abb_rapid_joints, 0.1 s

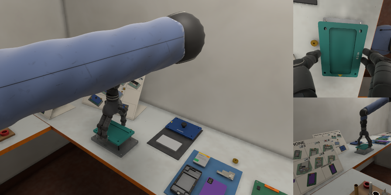R joints 100 28 -118 103 -66 5 -11, 744 -119 76, -2 0 -100, -100 10 2, 122, tips 0 -75 177, 15 70 178, -15 70 178. Torso joints 730. Base. Camera 119 -641 695, 78 42 -47, 49 -87 4
MoveAbsJ [100.3,28.3,-117.7,102.6,-66.1,4.6,-11.4], vmax, fine, tool0;
g_MoveTo 122.2;
Set_thumb [0.0,-74.7,176.9];
Set_index [15.2,70.0,178.4];
Set_middle [-15.2,69.9,178.4];
Set_torso [729.8];
Set_base [0.0,0.0,0.0];

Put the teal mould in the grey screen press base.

MoveAbsJ [100.0,28.3,-117.7,102.5,-66.0,4.3,-11.6], vmax, fine, tool0;
g_MoveTo 107.3;
Set_thumb [0.0,-52.2,178.9];
Set_index [15.2,53.6,179.8];
Set_middle [-15.2,53.6,179.8];
